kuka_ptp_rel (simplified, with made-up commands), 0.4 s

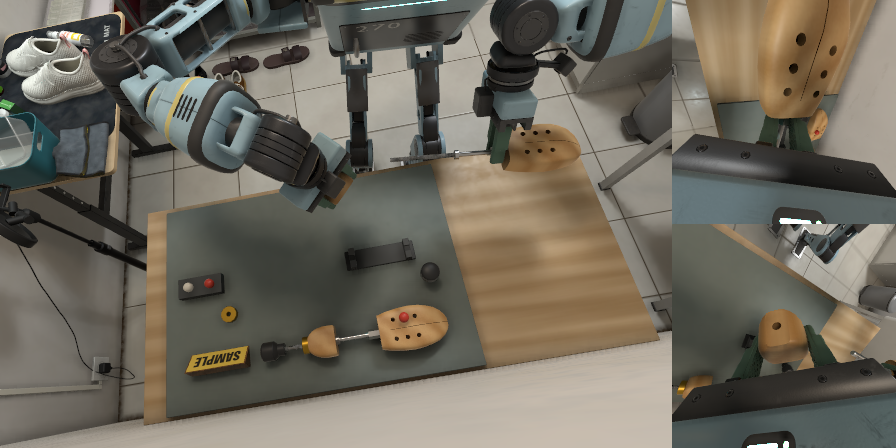R joints 133 43 -90 101 -64 86 12, 487 -150 158, -16 30 -94, -70 64 32, 54. L joints 146 37 -94 128 -94 87 2, 455 119 182, 43 0 -90, 90 0 43, 15. Torso joints 333. Base. Camera 793 -101 787, -35 -8 -93, 4 99 -10

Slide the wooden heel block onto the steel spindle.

R: PTP_REL {A1 -4.66, A2 1.97, A3 7.79, A4 5.87, A5 3.22, A6 -5.60, A7 -28.05}
R: GRIP(44.3)
L: PTP_REL {A1 0.19, A2 0.03, A3 0.15, A4 -0.05, A5 0.21, A6 0.10, A7 -0.09}
L: GRIP(0.0)
SET_torso({t1 -1.5})
